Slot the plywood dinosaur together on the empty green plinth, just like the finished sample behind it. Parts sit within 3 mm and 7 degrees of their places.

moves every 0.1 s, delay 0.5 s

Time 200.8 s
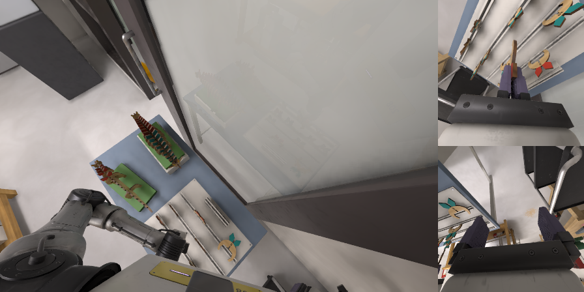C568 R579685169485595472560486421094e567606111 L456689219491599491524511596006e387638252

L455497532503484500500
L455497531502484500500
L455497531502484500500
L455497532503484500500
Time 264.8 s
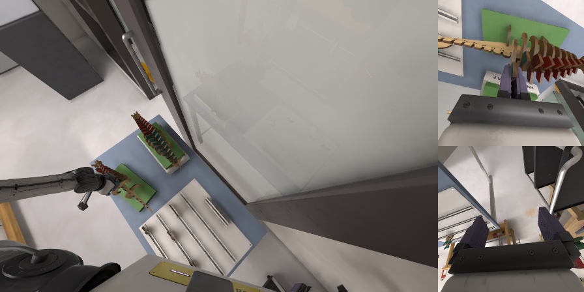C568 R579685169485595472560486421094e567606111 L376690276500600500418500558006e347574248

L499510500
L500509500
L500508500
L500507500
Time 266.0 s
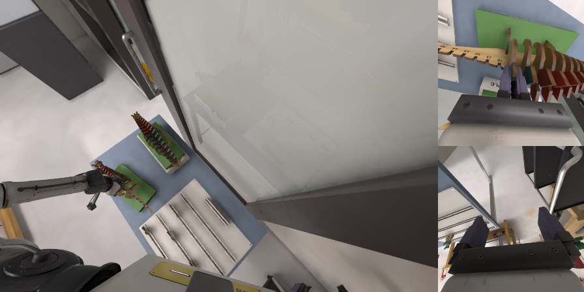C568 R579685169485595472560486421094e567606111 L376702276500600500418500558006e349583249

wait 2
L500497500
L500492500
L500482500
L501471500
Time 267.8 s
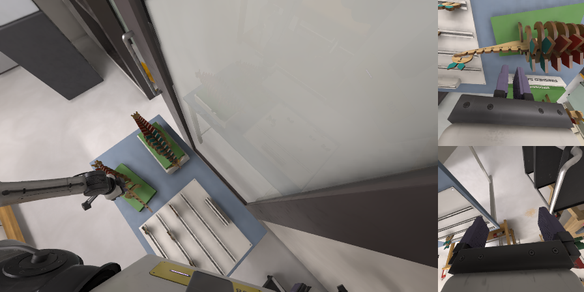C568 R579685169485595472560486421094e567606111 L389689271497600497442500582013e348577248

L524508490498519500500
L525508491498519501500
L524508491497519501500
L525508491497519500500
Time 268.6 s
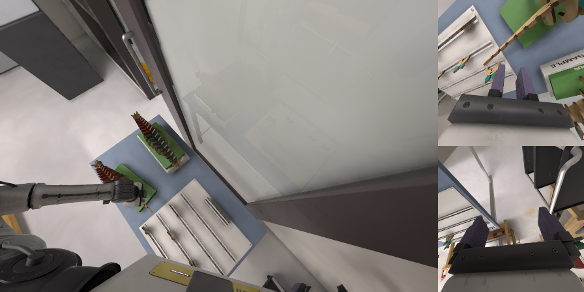C568 R579685169486595472560486421094e567606111 L411696263492599493500507600024e355597254

L525510490496519499500
L524511491496519499500
L524511491496519499500
L524512491497519500500
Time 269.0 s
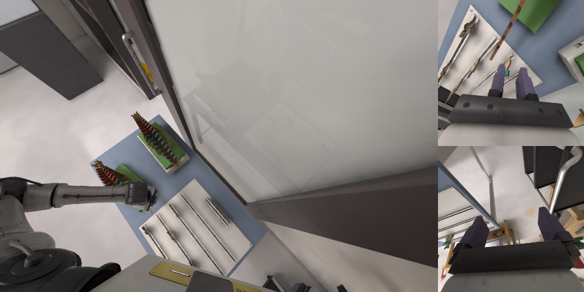C568 R579685169486595472560486421094e567606111 L421699259490599490527512595024e361607257

L522517492497517500500
L518522493497514499500e522519508
L511522496498509499500
L505518499
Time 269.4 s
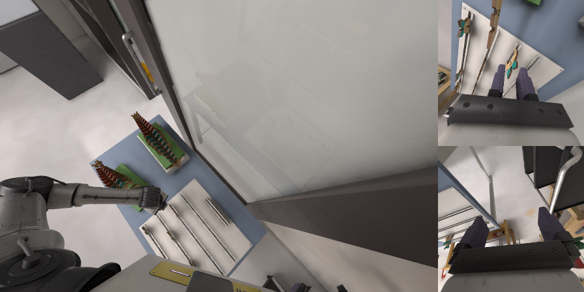C568 R579685169486595472560486421094e567606111 L432704255488599488553516583024e369616260

L500512499
hold
L500501500
hold
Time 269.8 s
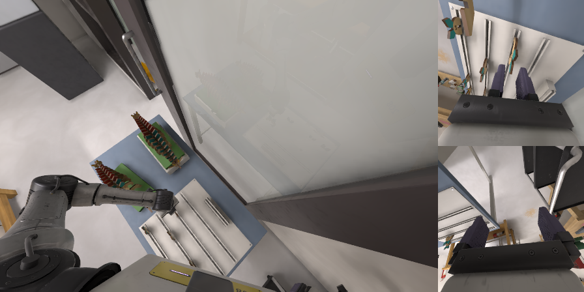C568 R579685169486595472560486421094e567606111 L440712251486598487571519568024e377624263

hold
L499504500
L498510499
L497518497
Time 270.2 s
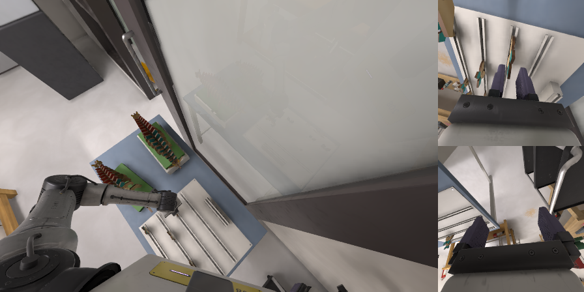C568 R579685169485595472560486421094e567606111 L441716251486598487572519567024e379626262

L497523496499500500500
L497521497
L498514498
L499507499
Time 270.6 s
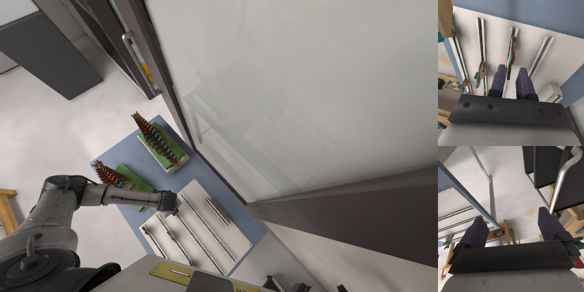C568 R579685169485595472560486421094e567606111 L440717251486598487572519567024e379626262

hold
hold
L499499500500500501476
hold
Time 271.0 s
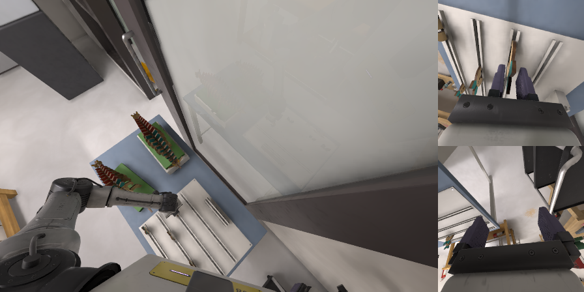C568 R579685169486595472560486421094e567606111 L439726250486598486572520567024e382630260

hold
hold
hold
hold
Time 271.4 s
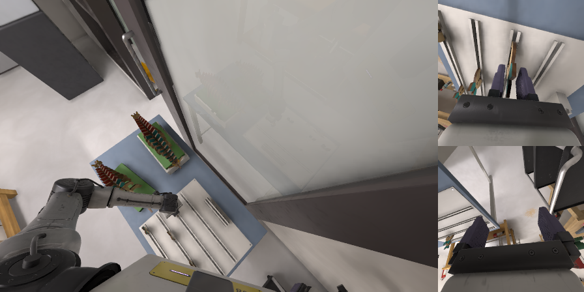C568 R579685169485595472560486421094e567606111 L439726250485598486572520567024e382630260

hold
L500500500500500500500
hold
hold
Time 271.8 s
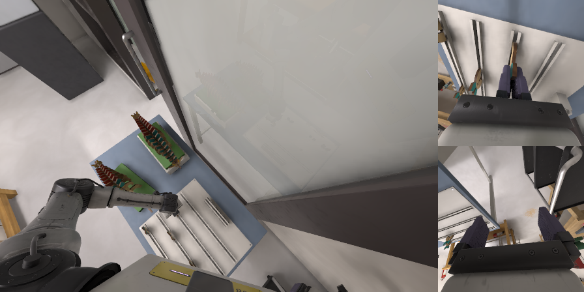C568 R579685169485595472560486421094e567606111 L439726250485598486572520567006e382630260

L501495501
L502489502
L502479503
L501469503500499500500
L497459504501495500500
L492453506502491500500
L486455508503487501500
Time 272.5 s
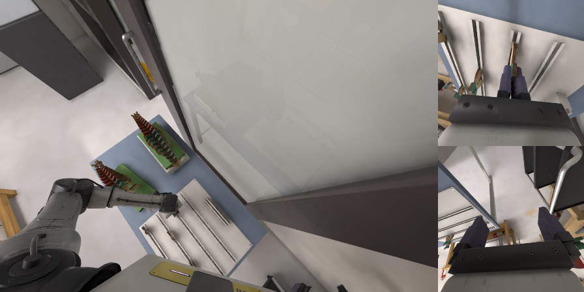C568 R579685169485595472560486421094e567606111 L439726250485598486572520567006e382630260

L482461509503484501500
L480470509503482501500
L479478508504481501500
L479484508504481501500
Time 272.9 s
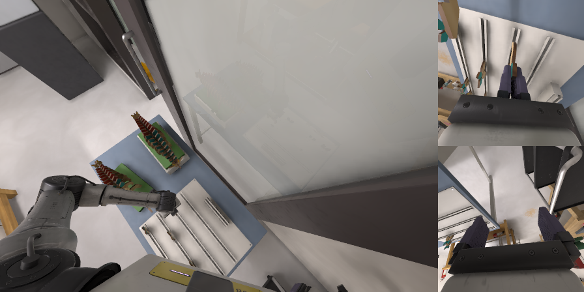C568 R579685169485595472560486421094e567606111 L439711251486598487569519570006e374621262

L479487508503482500500
L478490508503482500500
L478492507503482500500
L479494507503482500500
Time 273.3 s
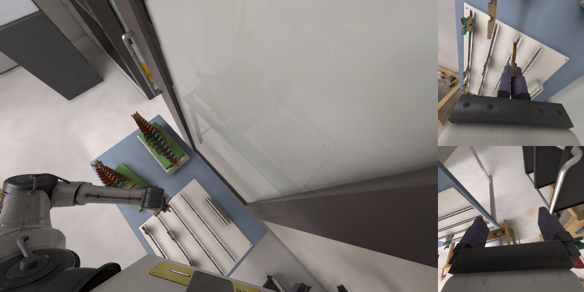C568 R579685169485595472560486421094e567606111 L432696255487598488553517583006e366612260

L479496507503482500500
L478497507503482500500
L478496507503482500500
L478496508503482500500
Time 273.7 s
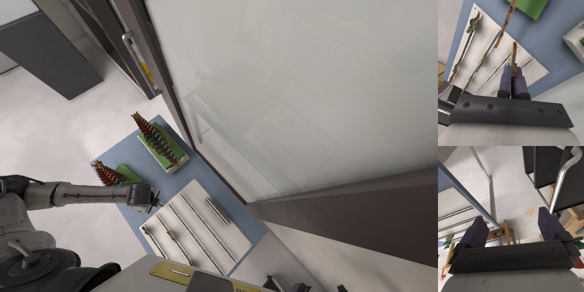C568 R579685169485595472560486421094e567606111 L422690258490599491525512596006e357600256

L478497508503482500500
L478497507503482500500
L478496507503482499500
L479496507502482499500
